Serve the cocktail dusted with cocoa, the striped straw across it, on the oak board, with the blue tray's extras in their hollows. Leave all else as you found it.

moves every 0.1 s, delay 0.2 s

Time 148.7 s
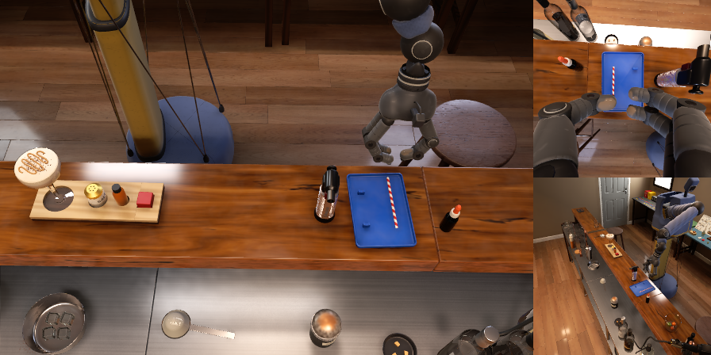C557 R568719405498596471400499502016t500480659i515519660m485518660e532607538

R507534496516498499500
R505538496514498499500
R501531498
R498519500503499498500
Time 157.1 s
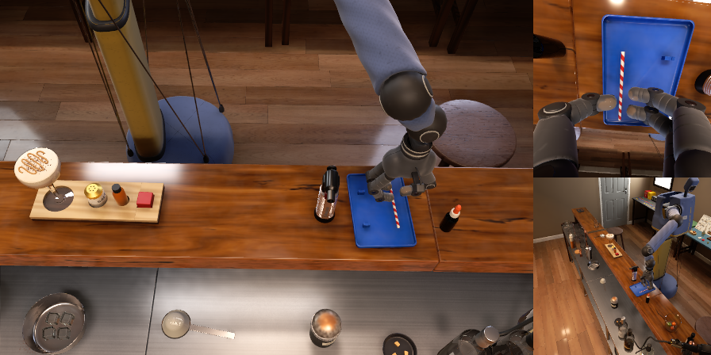C557 R574748402500600500400500497016t500480659i515518660m485518660e520632500

R500509503
R500511503500499500500
R499511503
R498510503
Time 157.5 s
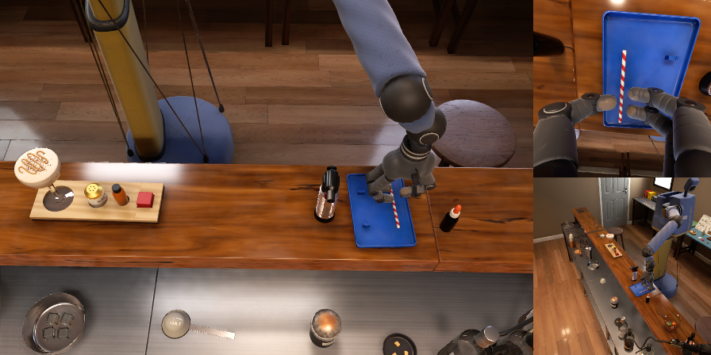C557 R574751402500600500400500496016t500480659i515518660m485518660e521633499

R498507502
R498503502
hold
hold
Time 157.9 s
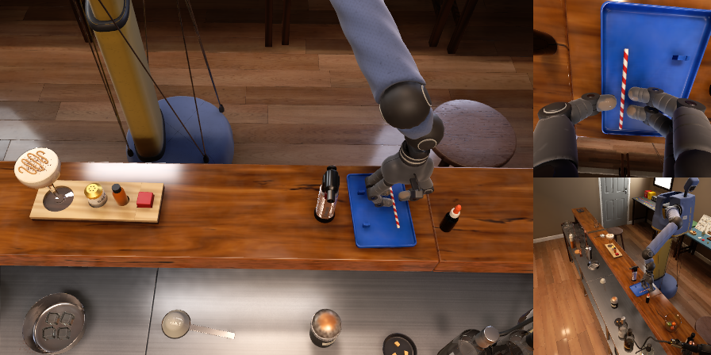C557 R575755403500600500400500496016t500480659i515518660m485518660e521636499

hold
R498500502
R498502502
R497503502
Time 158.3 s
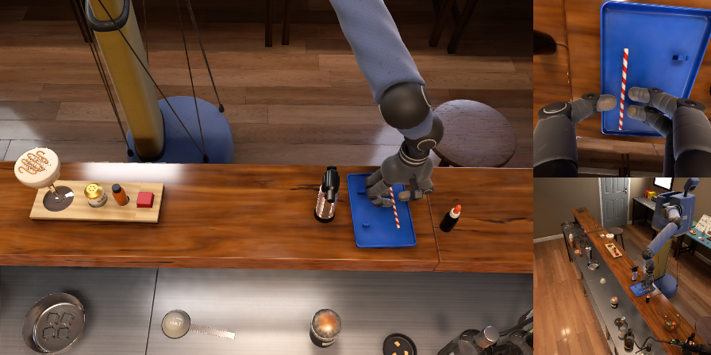C557 R575755403500600500400500496016t500480659i515518660m485518660e521637499

R497497501
hold
R499498502
hold
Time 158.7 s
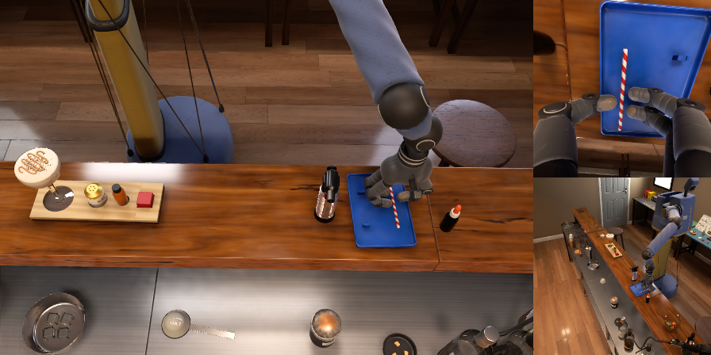C557 R574755402500600500400500496015t500480658i515518660m485518660e521637499

hold
hold
hold
hold
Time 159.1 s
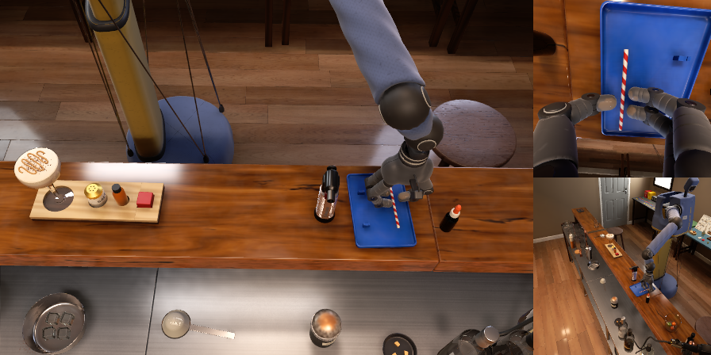C557 R575755402500600500400500496016t500480659i515518660m485518660e521637499

R498499502t500506500i500495500m500495500
hold
R498499502i500495500m500495500
Rt500504500i500494500m500495500
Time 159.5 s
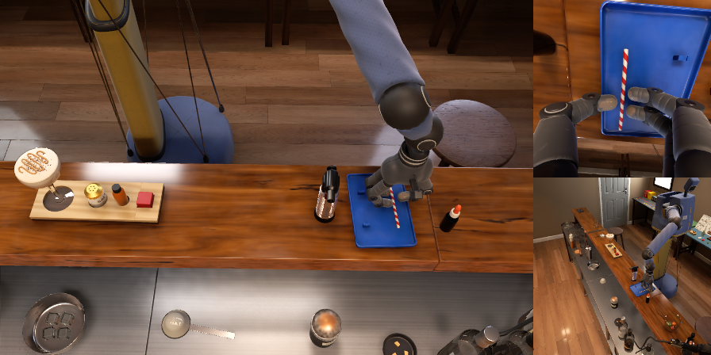C557 R575756402500600500400500496011t500483659i515516660m485516660e521637499

Rt500503500i500495500m500495500
Rt500503500i500494500m500495500
Rt500504500m500496500
R498499502t500500499i500499499m500499499
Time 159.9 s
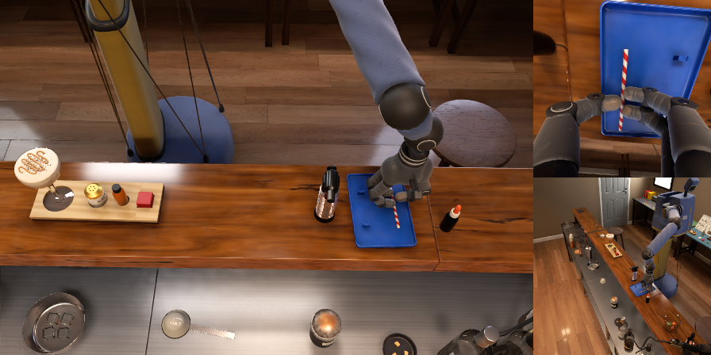C557 R574756402500600500400500496000t500488659i515510661m485510660e521637499

Rt500502499i500498499m500498499
Rt500502498i500497498m500497498
Ri500497499m500497499
R498497503m500499499
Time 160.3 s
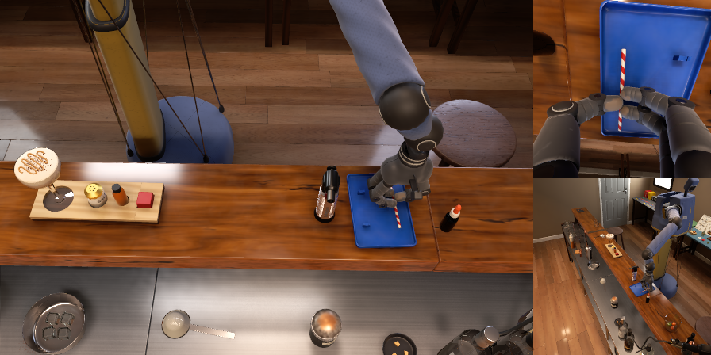C557 R574756402500600500400500496000t500490658i515507660m485507660e521637499

R498493503500499500500t500498500i500503500m500503500
R498488502t500493501i500509501m500509501
R498486502t500489502i500512501m500512501
R498486503t500491501i500510501
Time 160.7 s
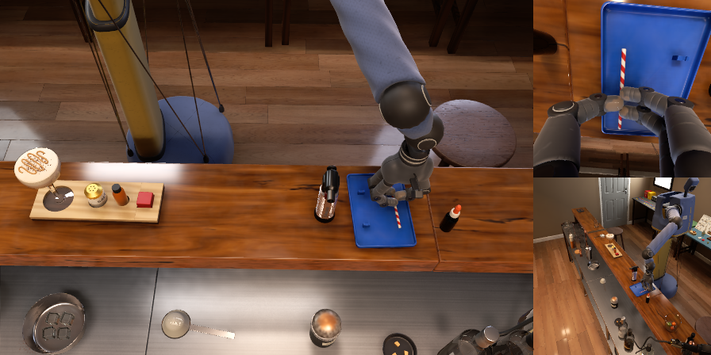C557 R574754402500600500400500495000t500490657i515507659m485507659e521636499

R498486503
R499488502
R499493502
hold
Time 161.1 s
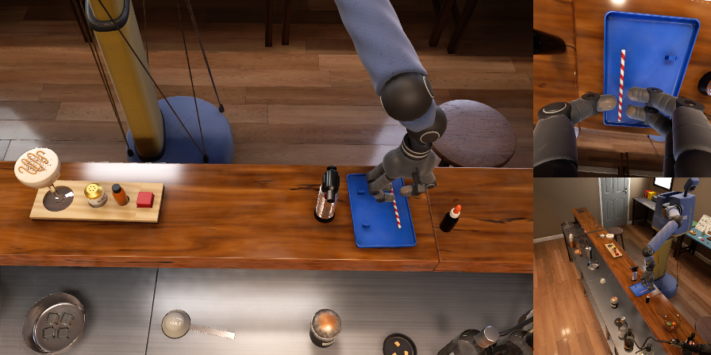C557 R574749403500600500400500495015t500480659i515518660m485518660e521633500

hold
hold
hold
hold
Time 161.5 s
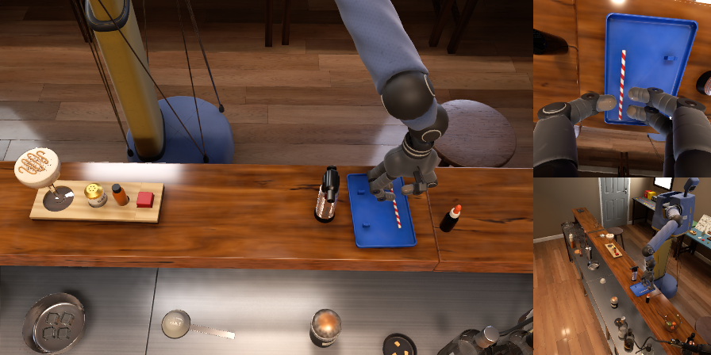C557 R575748402500600500400500495016t500480658i515518660m485518660e521632500

R498504502
R499509502
R499512502
R499511502500499500500
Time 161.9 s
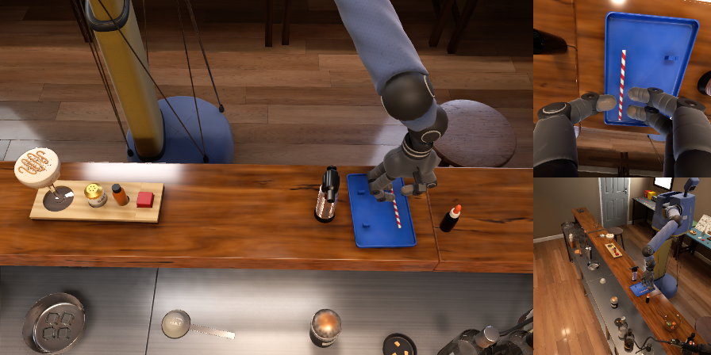C557 R575749403500600500400500495016t500480658i515518660m485518660e521633500

R499509502
R498507503
hold
hold
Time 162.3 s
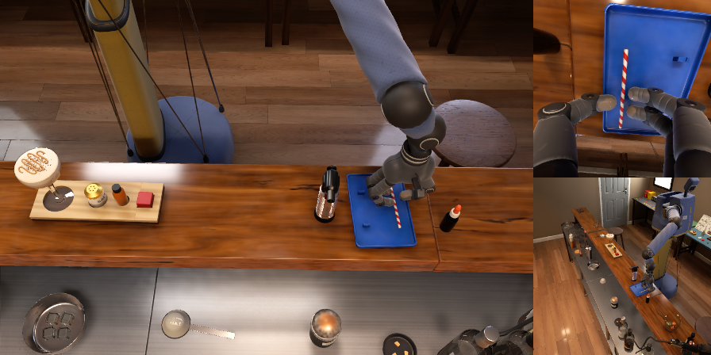C557 R575755402500600500400500494016t500480658i515518660m485518660e521637499

R498498502
hold
hold
R499501501
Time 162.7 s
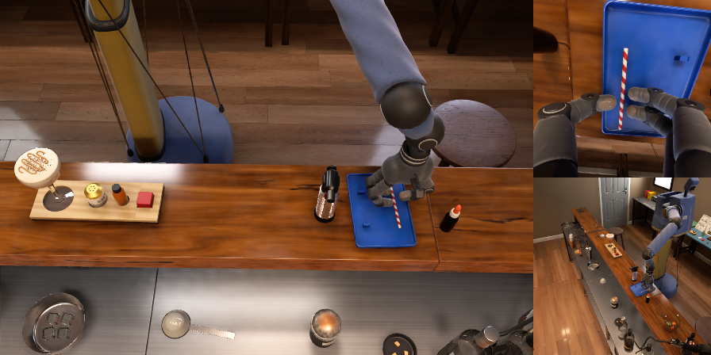C557 R575755403500600500400500494016t500480658i515518660m485518660e522637499

R499503501
R498497501
hold
R498498502
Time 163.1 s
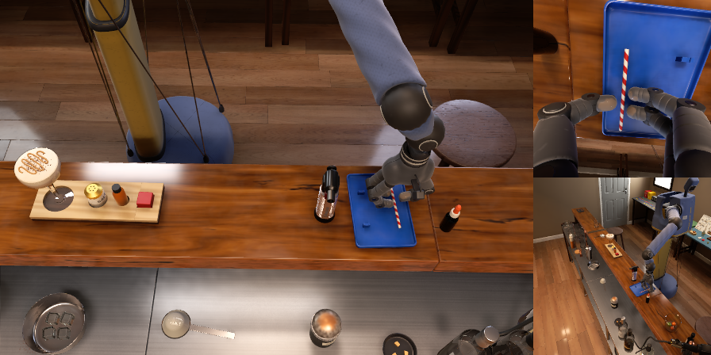C557 R575756402500600500400500494015t500481658i515518660m485518660e521638499

hold
R498498503
hold
hold
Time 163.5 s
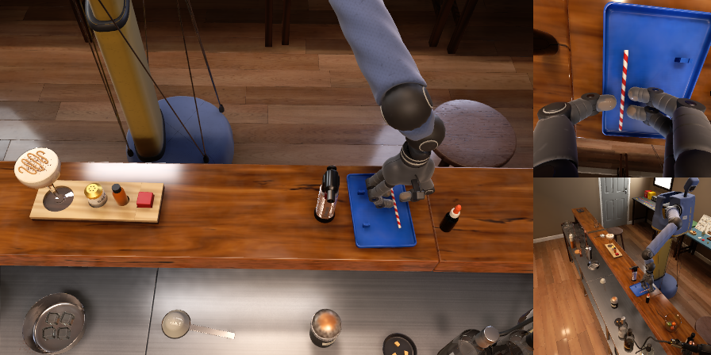C557 R575755402500600500400500494016t500480658i515518660m485518660e521638499

hold
R498500502t500502500i500498500m500499500
Rt500506500i500495500m500495500
Ri500495500
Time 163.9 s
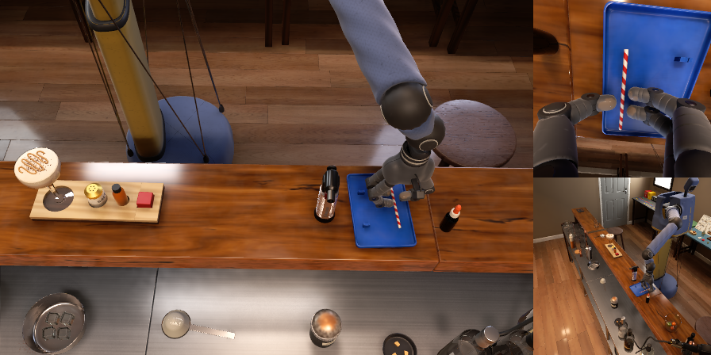C557 R575755402500600500400500494016t500480658i515518660m485518660e521637499

Ri500495499m500495500
Rt500503500i500495499m500495500
Rt500503500i500495500m500495500
Rt500503500i500495500m500495500
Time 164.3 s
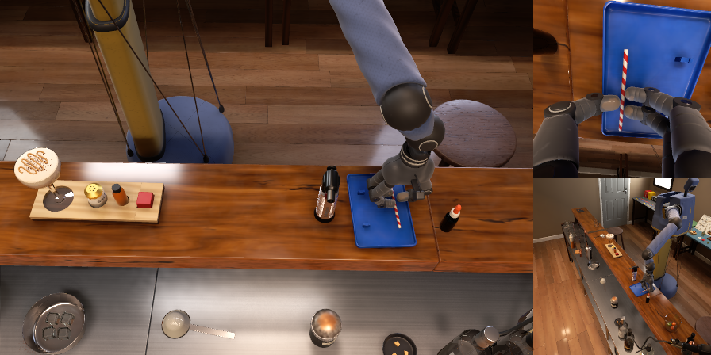C557 R575756402500600500400500494005t500486658i515513660m485513660e521638499

Rt500504500m500496500
R498499502t500504500
Rt500501499m500499499
Rt500502498i500497499m500498499
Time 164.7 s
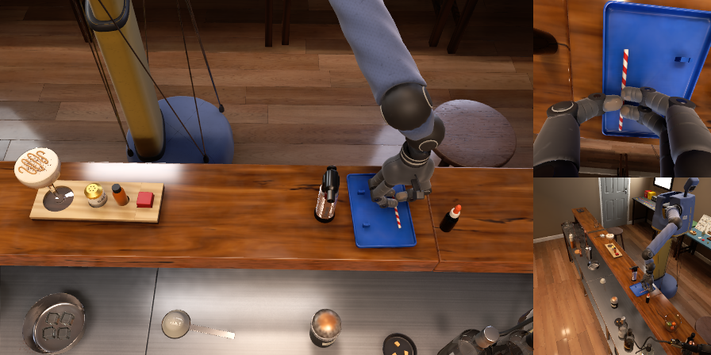C557 R575756402500600500400500494000t500490659i515508660m485508660e521638499

Rm500497499
hold
hold
R498495503t500499500i500501500m500501500
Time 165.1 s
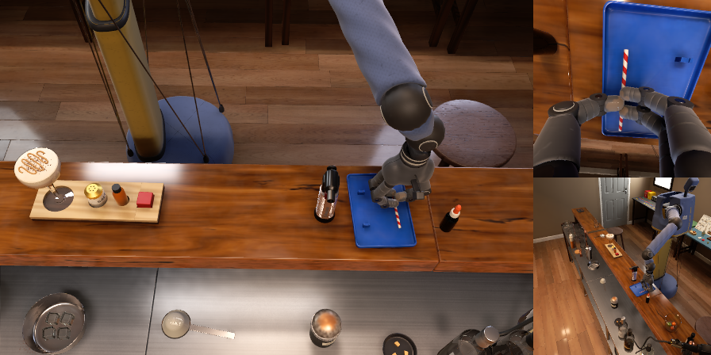C557 R575756402500600500400500494000t500491657i515506659m485506659e521638499

R498490503t500495501i500507501m500507501
R498487503t500490502i500512501m500512501
R498486503t500490501i500512501m500512501
R498486502
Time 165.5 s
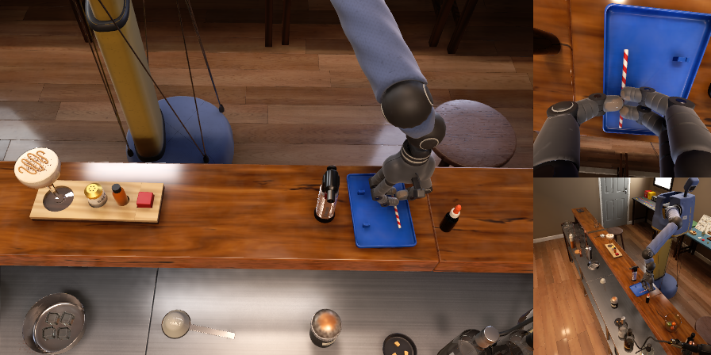C557 R575753402500600500400500494000t500488658i515509660m485509660e521636499

R499487502
R499491502i500501500m500501500
hold
hold
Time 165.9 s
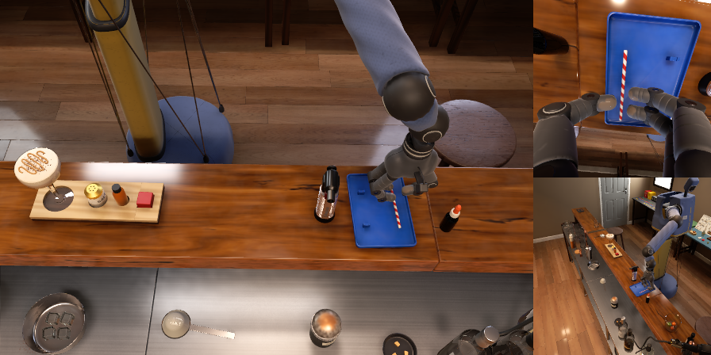C557 R575748402500600500400500494016t500480658i515519660m485519660e521633499

hold
hold
hold
R498498503
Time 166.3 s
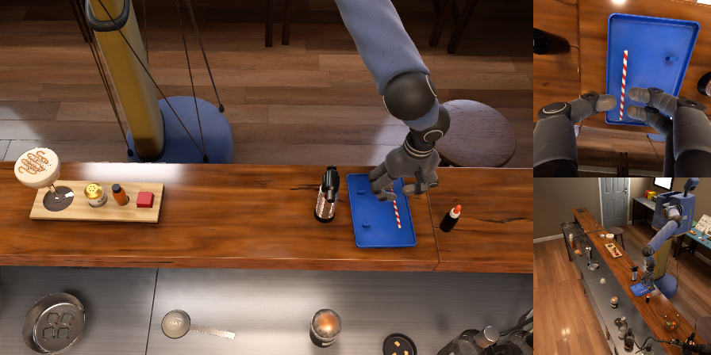C557 R575748402500600500400500494016t500480659i515519660m485519660e521633499

hold
hold
hold
R497504503
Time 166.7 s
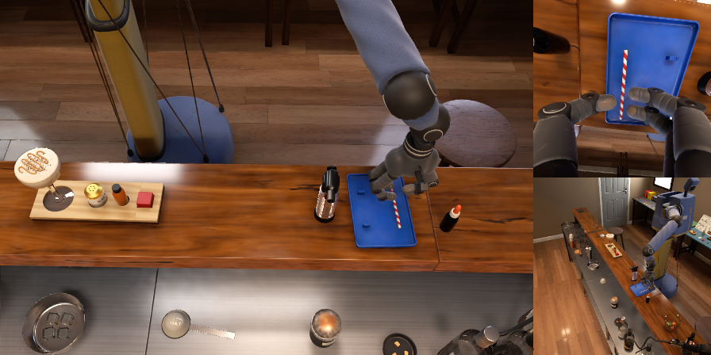C557 R575748403500600500400500494016t500480659i515519660m485519660e521633500

R497510504
R497512504
R498511503
R498509503
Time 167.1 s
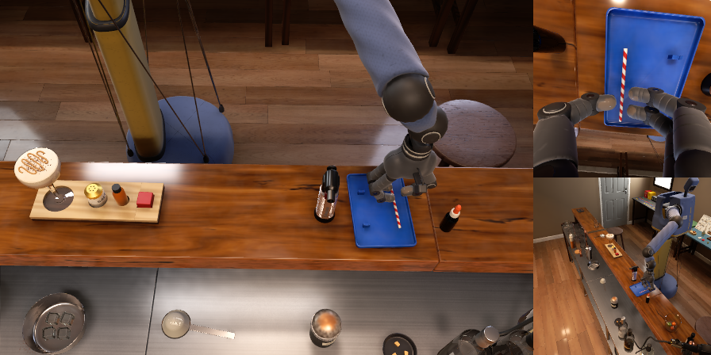C557 R575751403500600500400500494016t500480659i515519660m485519660e521634500

R497507502
R497503502
R498500502
hold
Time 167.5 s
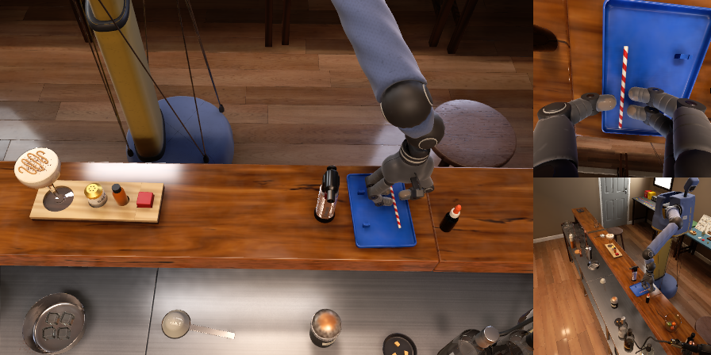C557 R575755403500600500400500494016t500480659i515519660m485519660e522637500

hold
hold
R498500503500500499500
R499501503
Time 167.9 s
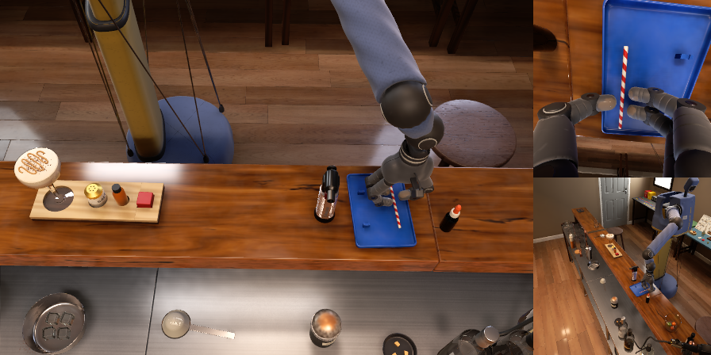C557 R575755403500600500400500494016t500480658i515519660m485519660e522637500

R498497501500500500500
R498496501
R498498502
hold
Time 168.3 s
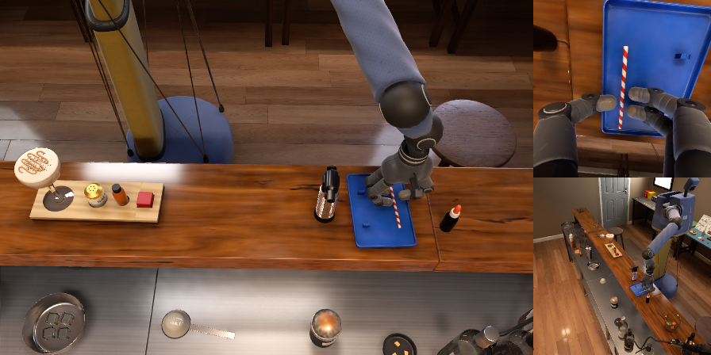C557 R575755403500600500400500495016t500480658i515519660m485519660e522637500

hold
hold
hold
hold
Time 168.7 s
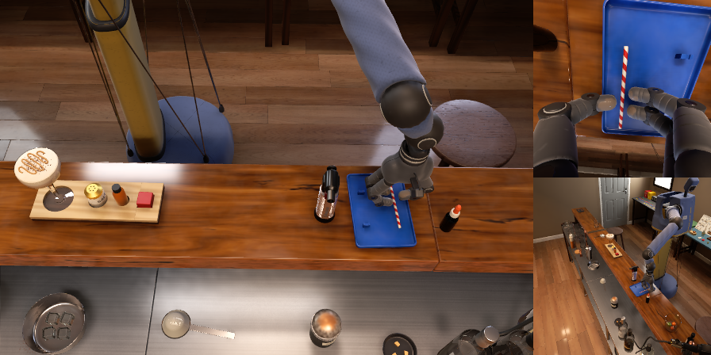C557 R575755403500600500400500494016t500480658i515519660m485519660e522637500

R499499503t500504500i500495500m500495500
Rt500505500
R498499502t500505500i500495500m500495500
Rt500504500i500494499m500495499
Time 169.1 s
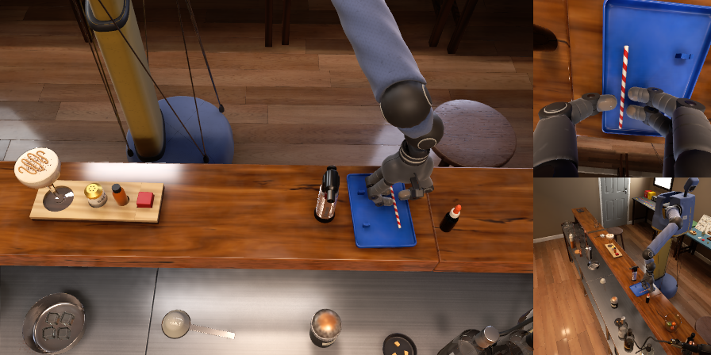C557 R575755404500600500400500494012t500482658i515517660m485517660e522637500

Ri500495500m500495500
Rt500503500i500495500m500495500
Rt500504500i500496500m500495500
Rt500504500
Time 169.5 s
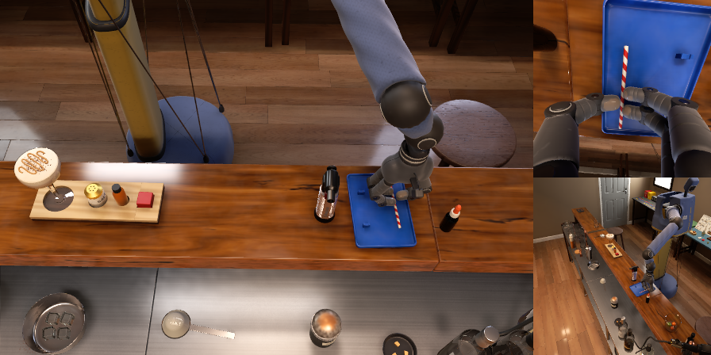C557 R575756403500600500400500494000t500487659i515510660m485510660e522637500

R498499502t500501500i500499500m500499500
Rt500501499i500498499m500498499
Rt500502499i500497499m500497499
Rt500502499
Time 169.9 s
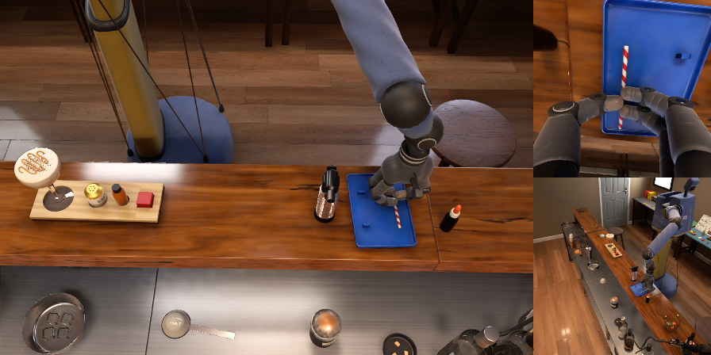C557 R575756403500600500400500494000t500490659i515507660m485507660e522637500

R498499503t500502499
hold
R499497502t500500499i500500499m500501500
R499492502t500497500i500505500m500505500
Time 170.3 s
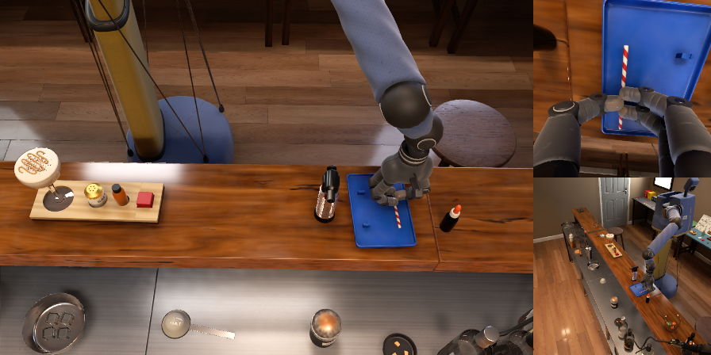C557 R575756404500600500400500494000t500491658i515505659m485505659e522637500

R498488502t500492501i500510501m500511501
R498486502t500490501i500512501m500512501
R498486502i500509501
R498486503
